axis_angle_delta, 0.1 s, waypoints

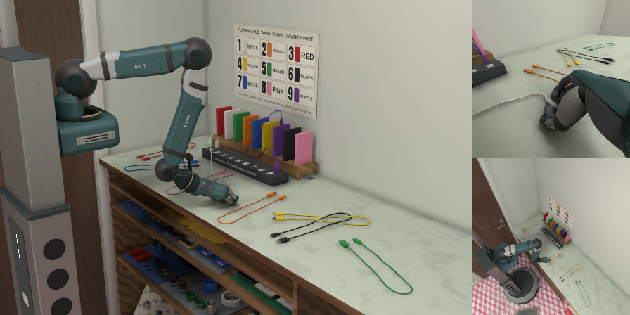R 461 -154 -1, 64 25 -73, 38 -92 2, 10, tips 17 29 107, 18 65 108, 6 44 74. Base. Camera -550 -1573 732, 56 76 -32, 80 -60 -1

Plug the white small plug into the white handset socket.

position: 0.0 0.0 -0.3; rotation: -0.77 0.33 0.55 0.4; gripper: 1.0; thumb: 0.0 0.0 0.0; index: 0.0 0.0 0.0; middle: 0.0 0.0 0.0
base: 0.0 0.0 0.0
